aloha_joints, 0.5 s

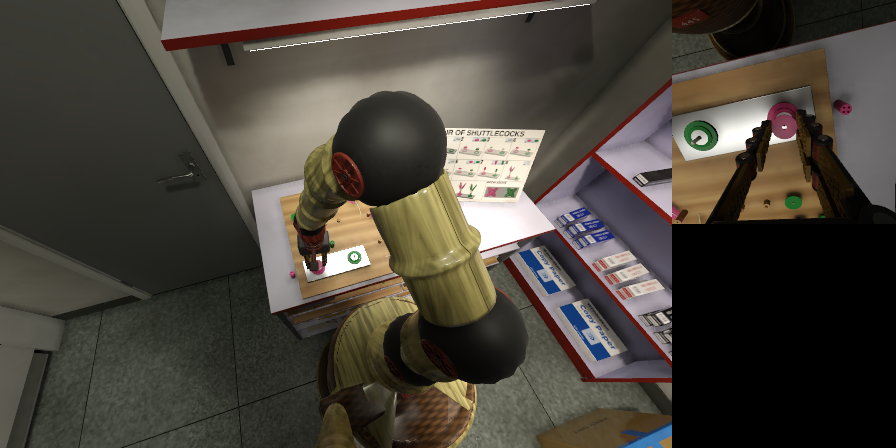R joints -17 0 40 118 -1 22 32, 386 105 78, 1 -1 -100, 24 97 -1, 32. Torso joints 245. Camera 38 169 901, 49 -19 -85, -35 -94 0
[-0.290, -0.007, 0.705, 2.059, -0.024, 0.379, 0.558, 0.24, 0.245]

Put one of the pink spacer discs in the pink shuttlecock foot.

[-0.287, 0.001, 0.712, 2.057, -0.001, 0.366, 0.533, 0.18, 0.245]
